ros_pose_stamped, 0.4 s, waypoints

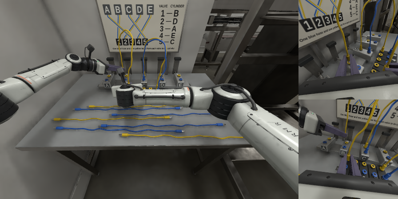R 636 118 108, 89 16 -43, 17 -99 0, 12. L 769 181 142, 61 -67 -42, -74 -67 0, 12. Base. Head 0 43. Camera 153 0 441, 73 0 -68, 0 -100 0
right_pose: {position: {x: 0.6357, y: 0.1181, z: 0.1084}, orientation: {x: -0.841, y: -0.072, z: -0.534, w: 0.046}}
right_gripper: {position: 0.0122}
left_pose: {position: {x: 0.7690, y: 0.1812, z: 0.1416}, orientation: {x: 0.772, y: -0.339, z: 0.491, w: 0.219}}
left_gripper: {position: 0.0124}
base: {forward: 0.0000, left: 0.0000, turn_left: 0.000}
head: {pan: 0.000, tilt: 0.749}

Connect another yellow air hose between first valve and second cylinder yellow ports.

right_pose: {position: {x: 0.6636, y: 0.1217, z: 0.1066}, orientation: {x: -0.841, y: -0.075, z: -0.534, w: 0.047}}
right_gripper: {position: 0.0072}
left_pose: {position: {x: 0.7786, y: 0.1702, z: 0.1394}, orientation: {x: 0.772, y: -0.339, z: 0.492, w: 0.217}}
left_gripper: {position: 0.0075}
base: {forward: 0.0001, left: 0.0000, turn_left: 0.000}
